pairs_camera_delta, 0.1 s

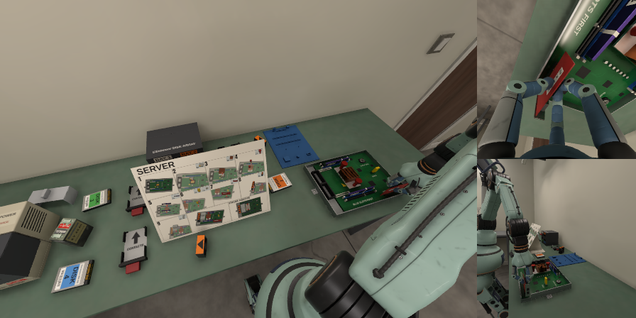R 629 112 719, -1 55 84, -30 -80 52, 1, tips 0 -13 144, 4 5 145, -5 5 143. Base. Camera 695, 0 -61 -79

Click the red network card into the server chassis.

position x=+1 y=+2 z=+3 rotation rx=+0.0 ry=-0.2 rz=+0.2 grip=+45 thumb thumb_x=+0 thumb_y=+33 thumb_z=-25 index index_x=-38 index_y=-24 index_z=-47 middle middle_x=+35 middle_y=-23 middle_z=-40 | base forward=+0 left=+0 turn_left=+0.0
